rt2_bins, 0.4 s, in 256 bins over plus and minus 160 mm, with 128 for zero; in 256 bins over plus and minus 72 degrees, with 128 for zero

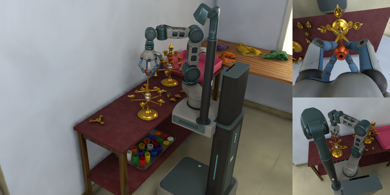R 414 89 359, 5 3 -100, 76 64 5, 36, tips 0 -28 156, 28 0 157, 0 27 156, -27 0 157. Base. Camera -709 1617 1273, 51 -69 -51, -80 -60 0

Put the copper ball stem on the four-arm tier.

0 130 128 123 126 133 127 222 128 128 128 128 128 128 128 128 128 128 128 128 128 128 128
